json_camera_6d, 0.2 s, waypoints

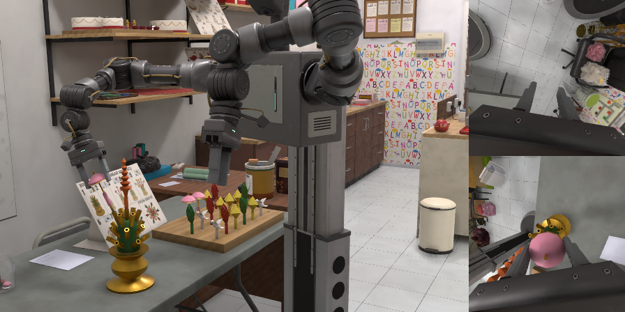R -438 82 1775, 35 94 -1, -92 35 19, 62. L -35 50 1185, -11 99 -11, -35 -14 -93, 41. Base. Camera 769, -2 -98 -19
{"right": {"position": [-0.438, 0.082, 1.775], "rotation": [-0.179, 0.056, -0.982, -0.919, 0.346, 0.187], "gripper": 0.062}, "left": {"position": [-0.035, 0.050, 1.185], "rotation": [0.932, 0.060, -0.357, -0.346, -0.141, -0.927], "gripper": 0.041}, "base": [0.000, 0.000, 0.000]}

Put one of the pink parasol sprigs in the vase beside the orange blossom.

{"right": {"position": [-0.435, 0.087, 1.777], "rotation": [-0.178, 0.058, -0.982, -0.920, 0.345, 0.187], "gripper": 0.052}, "left": {"position": [-0.035, 0.050, 1.185], "rotation": [0.932, 0.060, -0.357, -0.346, -0.141, -0.927], "gripper": 0.041}, "base": [0.000, 0.000, 0.000]}
